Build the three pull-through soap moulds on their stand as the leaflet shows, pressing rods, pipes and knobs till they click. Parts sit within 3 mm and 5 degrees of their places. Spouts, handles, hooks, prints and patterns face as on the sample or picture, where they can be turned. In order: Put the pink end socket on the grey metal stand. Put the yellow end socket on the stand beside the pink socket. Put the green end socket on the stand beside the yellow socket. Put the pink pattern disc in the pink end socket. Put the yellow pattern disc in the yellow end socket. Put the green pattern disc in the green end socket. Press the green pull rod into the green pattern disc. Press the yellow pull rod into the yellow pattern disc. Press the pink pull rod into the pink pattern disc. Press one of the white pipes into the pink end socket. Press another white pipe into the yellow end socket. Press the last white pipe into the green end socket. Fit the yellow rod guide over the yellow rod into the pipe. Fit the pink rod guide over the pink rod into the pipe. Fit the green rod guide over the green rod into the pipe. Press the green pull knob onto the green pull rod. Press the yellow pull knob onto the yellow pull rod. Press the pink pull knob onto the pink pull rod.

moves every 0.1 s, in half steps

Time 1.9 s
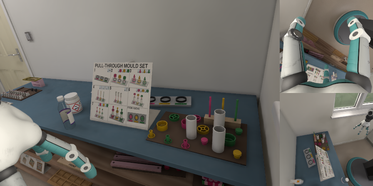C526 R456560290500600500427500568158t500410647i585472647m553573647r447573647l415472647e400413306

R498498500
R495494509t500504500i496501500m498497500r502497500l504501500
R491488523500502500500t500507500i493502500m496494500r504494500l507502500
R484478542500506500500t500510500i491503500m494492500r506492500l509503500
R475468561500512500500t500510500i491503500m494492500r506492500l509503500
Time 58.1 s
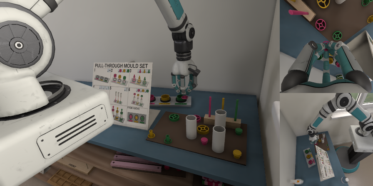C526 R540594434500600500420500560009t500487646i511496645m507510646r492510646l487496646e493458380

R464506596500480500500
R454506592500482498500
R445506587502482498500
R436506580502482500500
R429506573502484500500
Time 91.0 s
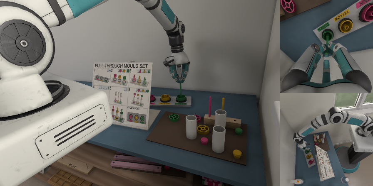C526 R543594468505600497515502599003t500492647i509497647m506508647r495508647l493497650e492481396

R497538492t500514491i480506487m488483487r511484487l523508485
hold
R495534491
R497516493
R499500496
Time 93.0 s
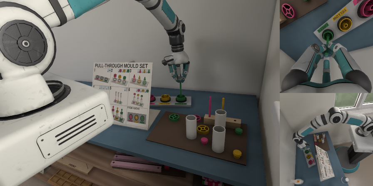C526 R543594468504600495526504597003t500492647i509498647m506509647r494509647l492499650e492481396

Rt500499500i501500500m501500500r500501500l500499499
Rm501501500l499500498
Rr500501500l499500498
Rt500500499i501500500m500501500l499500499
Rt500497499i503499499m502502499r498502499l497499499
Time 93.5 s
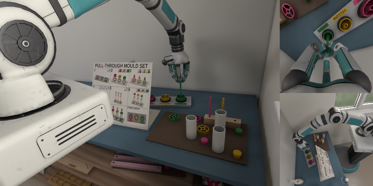C526 R543594468504600495526504597007t500490647i511497647m507511648r493510648l490497649e492481396

Rt500493499i506497499m504505499r496505498l493498498
Rt500490500i510496499m506507499r494507499l491497499
Ri507497500m504505500r496505500
Ri504499500m502502500l496498500
Rt500499500
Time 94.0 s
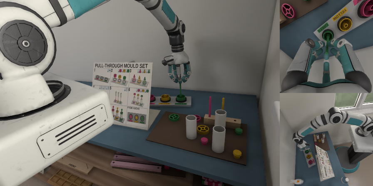C526 R543594468504600495526504597025t500480647i520494646m512517647r488517646l481494647e492481396

R500496498
R500482498
R500464498i499500500
R501450494
R502444488
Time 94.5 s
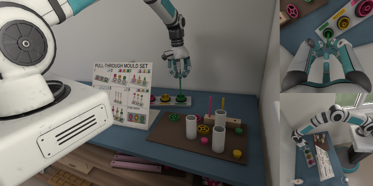C526 R543586467504600495526503597025t500480647i519494646m512517647r488517646l481494647e491477395

R513446469500498500500
R526454449
R539476427502498502500
R545498414502496502500
R546508408502494502500
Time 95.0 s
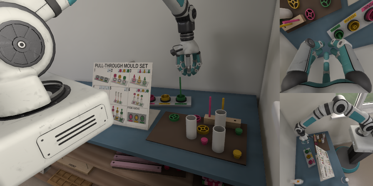C526 R552580450503600497523503597025t500480647i519494646m512517647r488517646l481494647e494465386

R546508408502494502500
R546510406502496502500
R548510406502496502500
R548508406502494502500
R546510408502494502500
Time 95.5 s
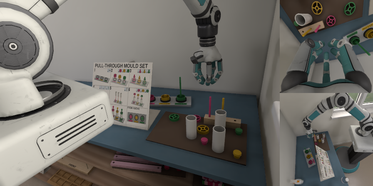C526 R565583425501600499518501598025t500480647i519494646m512517647r488517646l481494647e501460374

R543510413502496502500
R540506423502496500500
R529504442
R518502462
R509502479500500500500
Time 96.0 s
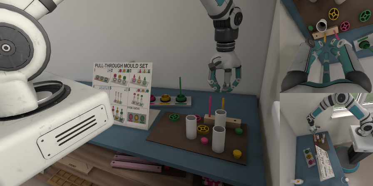C526 R573584409500600500515500599025t500480647i519494646m512517647r488517646l481494647e506458365

R506500487
hold
R501498496
hold
hold
R498516500
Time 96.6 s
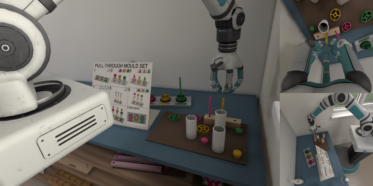C526 R574585408500600500515500599025t500480647i519494646m512517647r488517646l481494647e506458365

R498534500
R500544500
R500546498
R498538498
R498524498
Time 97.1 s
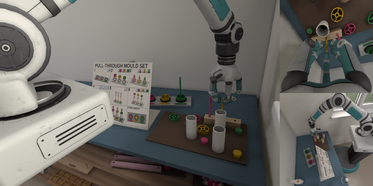C526 R574596408500600500515500599025t500480647i519494646m512517647r488517646l481494647e510465367

R498512498
R498508498
hold
R500500500
hold
hold
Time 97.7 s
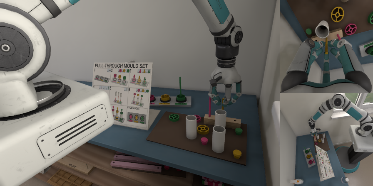C526 R574598408500600500515500599025t500480647i519494646m512517647r488517646l481494647e511466367

Rt500502500m499499500r501499500l502500500
Rt500505500i496501500m497496500r503496500l505501500
R498498498t500505500
Rt500505500m497496500r503496500l505502500
Rt500505500i496501500m497496500r503496500l505502500
Rt500505500i496501501m497496500r503496500l505502500
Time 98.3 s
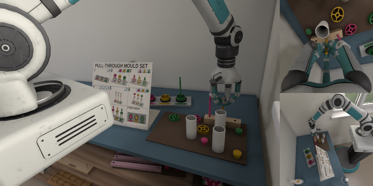C526 R574598408500600500515500599013t500487647i515495646m509512647r492512647l487496647e511466367

Rt500505500i496502501m497496500r503495500l506502500
Rt500505500i495502500m496495500r503495500l506502499
Rt500506499i494502499m496495499r504494499l508502501
Rt500501499i492502501m499499499r501498499l505502501
Ri491502500l502501497
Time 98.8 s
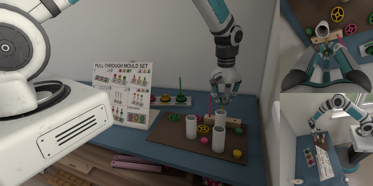C526 R574598408500600500515500599005t500490648i511497649m507509648r494509648l491497651e510466367

Rt500508496i491503494m493491494r506491494l511504493
Rt500513493i485505487m489484489r511485489l518505487
Rt500513493i484505486m488483488r513482487l522506486
R500496498t500510494i486504490m490486491r510486490l518505489
R498480498m490487491
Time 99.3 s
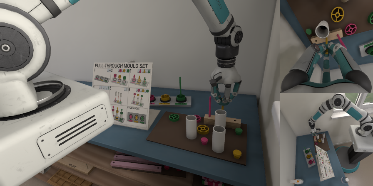C526 R574598408500600500515500599003t500492647i509497648m506508648r495508648l492497649e510466367

R498458500
R495436509t500511494
R491424523
R478436551500504502500
R466460580500508502500
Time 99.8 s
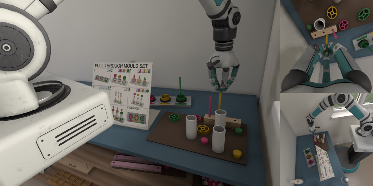C526 R571583414500600500517500599003t500491647i509497648m506508648r495508648l492497649e505458367

R456474593500512500500
R450478594500514500500
R444478593500514500500
R441478588500514500500
R437478586502516500500i486506490m489488490l517506489
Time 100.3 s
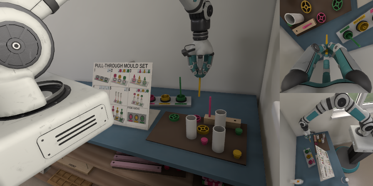C526 R557577440500600499529500596003t500491647i509497648m506508648r495508648l492497649e497460378

R431478583502516500500
R428478578500516500500
R425478574500514500500
R419480569502514500500
R418482565502512500500
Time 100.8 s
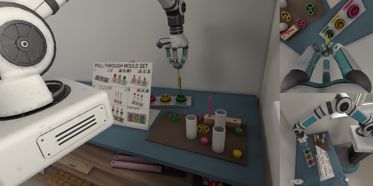C526 R537572462501600500542500591003t500492647i509498647m506508648r494508648l492498649e487461387

R423494557502510502500
R431512546500508502500
R454526528
R478532511502502500500
R494524501
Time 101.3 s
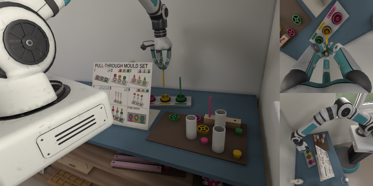C526 R522576473500600499548500588003t500492647i509498647m506508648r494508648l492498649e481464393

R498514498
hold
hold
R500498498
hold
R500502498
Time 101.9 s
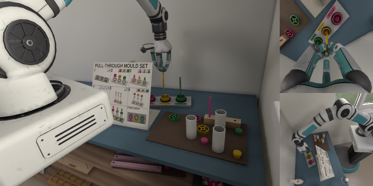C526 R522578473500600500548500588003t500492647i509498647m506508648r494508648l492498649e481465394

R500518498499500496500t499510494i487505491m489488491r509486490l518506489
R500538498497500492500
R500546498
R500542498
R500528498
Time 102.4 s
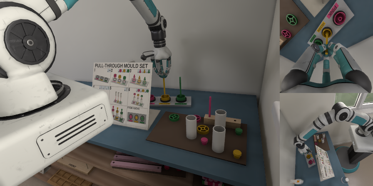C526 R522588473504600499548499588003t500492647i510498647m506509648r494508648l492498649e481470397

R501516496
R501506496
hold
hold
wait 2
R500498498
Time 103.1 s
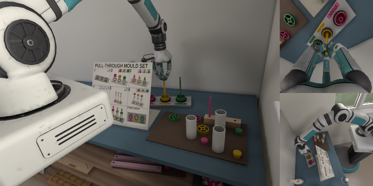C526 R522590473504600499548499588003t500492647i510498647m506509648r494508648l492498649e482471397

R500508498t499510495i487505492r510485490l518507488
R498518498
R499524496
R499524496
R499526494
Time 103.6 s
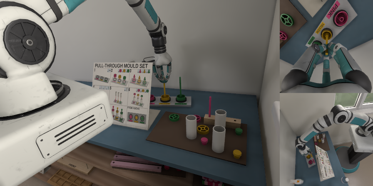C526 R522594473504600499548499588003t500492647i510498647m506509648r494508648l492498648e482474398

R497534492t499511494i485506490m488486489r511484488l520507487
R497536492t500513492i482505488m488483487r512484487l520506487
R497538492t500515491i481506487m487482486r513482486l522507486
hold
R499534492
R499516494
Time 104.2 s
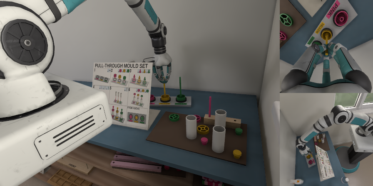C526 R522594473504600500548498588002t500492647i509498647m506508647r495508648l492498649e482475398

R501496496
R501494496498506500500
R501496496500512500500
R499498496500510500500t500513492i482505489m488484488r512484488l520506487
Rt500512493i484505490m489485489r510485489l519506488
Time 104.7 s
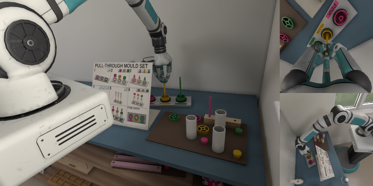C526 R522594473504600498553499585003t500492647i509497647m506508648r495508648l492498649e482474398

Rt500511494i486504491m490487490r509487490l517505490
hold
R500500498
Ri485505490
Rt500509495i489504493m492490493r507490493l513504492
Rt500503499i496501498m497497498r502496498l504501498
R501498496t500499500i501500500m500501500r500501500l499500499
hold
Rt500499500m500500499r500500499l499500499
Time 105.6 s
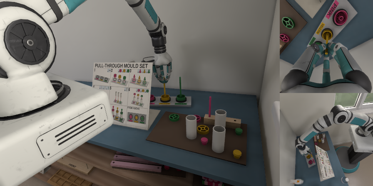C526 R522594473504600498553499585006t500490648i511497648m507510648r494509648l490497649e482474398

Ri501500499m501500499r500500499
Rt500497499i503499499m502502499r498502499l497499499
Rt500493499i506498499m504505499r496505499l493497498
Rt500490498i508497499m505507499r495507499l492497498
Rt500492500i506498500l493497500
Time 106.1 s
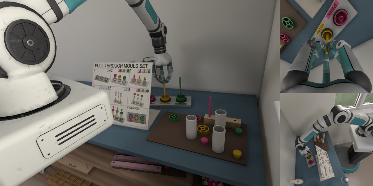C526 R522594473504600498553499585020t500482646i517495646m511515646r490514646l484495646e482474398

Rt500496500m502503500
Rr499501500l498500500
R500496498l499500500
R500480498t500501500
R501462496m499500500
R503440490
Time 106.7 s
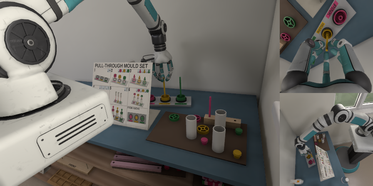C526 R522590473504600498553499585024t500480647i519494647m512516646r488516646l481494647e481471397

R511430479
R531442456
R546464432500500502500
R554480419
R557488415502498502500
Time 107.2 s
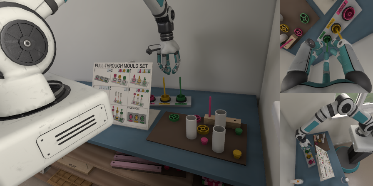C526 R531578460503600499553499585024t500480647i519494647m512516646r488516646l481494647e484459388

R559498414
R559508414500498502500
R557514413
R557516413500500502500
R559516414
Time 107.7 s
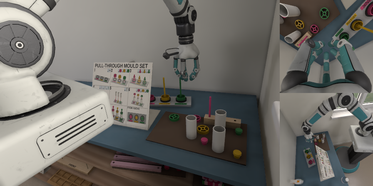C526 R547580437501600500552500585024t500480647i519494647m512516646r488516646l481494647e492455377

R559516416500498502500
R554514421
R547512428
R534508444500500500500
R524506463
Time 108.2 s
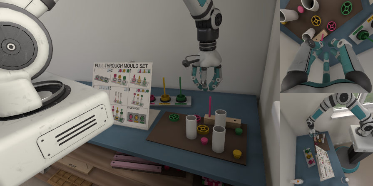C526 R561584417500600500551500586024t500480647i519494647m512516646r488516646l481494647e500455369

R513502480
R508500487500500500500
hold
hold
hold
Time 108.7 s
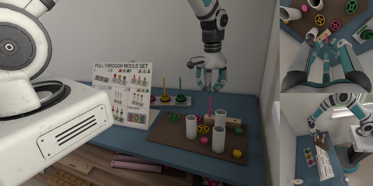C526 R563585414500600500551500586024t500480647i519494647m512516646r488516646l481494647e501455368

R498516498
R498534498
R500546498
R500546500
R498538498
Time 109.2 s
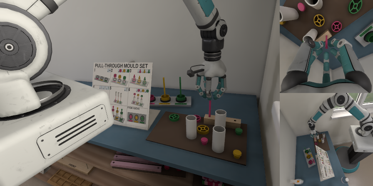C526 R563594414500600500551500586024t500480647i519494647m512516646r488516646l481494647e504460370

R498524498
R500514498
R500508498
hold
hold
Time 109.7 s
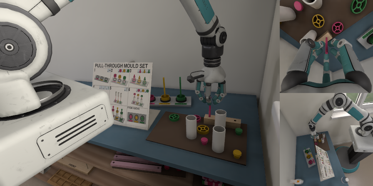C526 R563598414500600500551500586024t500480647i519494647m512516646r488516646l481494647e506463371

hold
Rt500504500i497501500m499498500r502497500l504501500
Rt500505500i495501500m498497500r503496500l505502500
Rt500505500m498497500l505502500
Rt500505500i495502500m498497501r503496500l506502500
Rt500505500i495502500m497496500r503496500l506502499
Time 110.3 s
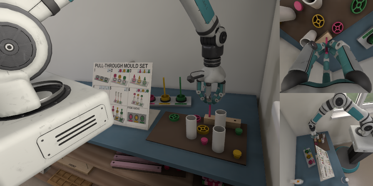C526 R563598414500600500551500586013t500487647i514495647m509513647r491512647l487496647e506463371

Rt500505500i495502500m497496500r503496500l506502500
Rt500505500i494502500m497495500r503496500l506502500
Rt500506499i494502499m497496499r503495499l507502501
Rt500506499i492502501m496495499r504494500l508502500
Rt500505497i494502496m497495496r504495496l509502496
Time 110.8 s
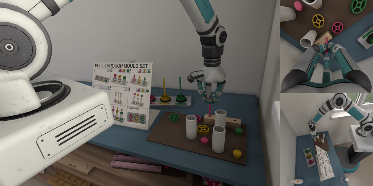C526 R563598414500600500551500586005t500491648i510497650m507510648r494509649l491498650e506463371

Rt500509494i487504490m492489492r508489491l514504489
Rt500513491i480506484m488484487r512484486l520506484
R498490498t500513491i480506485m488484487r512484486l520506484
R498470498r511484487
R498448502l520506486
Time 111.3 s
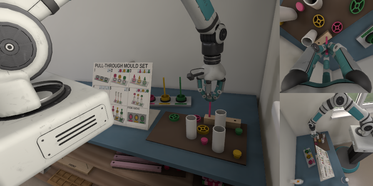C526 R563594414500600500551500586003t500492646i509497647m506508646r494508647l492498648e505461370

R495430509i482507487m489485488
R482430530500502500500
R467448558
R456468579500504500500
R447478585500506500500
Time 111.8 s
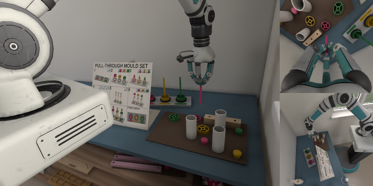C526 R555581428500600500553500585003t500492646i509497647m506508646r494508647l492498648e497455372

R443480587500508500500
R438480582500508500500
R436480580502508500500
R432480577502508500500
R429480574502508502500
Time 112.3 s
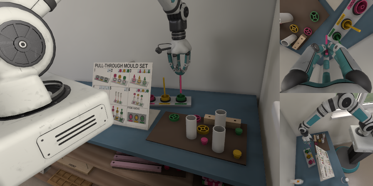C526 R537576451501600500560500580003t500492646i509497647m506508646r494508647l492498648e488456382

R425480570500508502500
R423482568500508500500
R420480565502508500500
R418480561502508500500
R415480556500506500500
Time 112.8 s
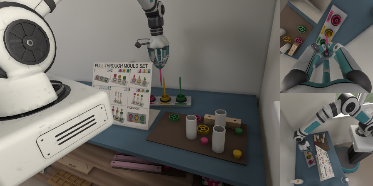C526 R516571470500600499566500575003t500492646i509497647m506508646r494508647l492498648e478457389

R418490549500506500500
R427510540
R445526528502502502500
R470530514502502502500t500512493m488486489r512485488
R490526503
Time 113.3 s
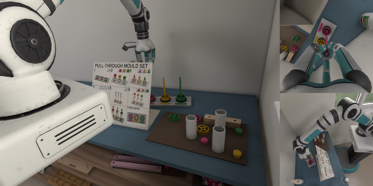C526 R501576478500600500568500573003t500492646i509497647m506509646r494508647l492498648e471461395

R498518500
R500508498
hold
hold
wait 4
Ri481508487m489485488r512485487l519506487
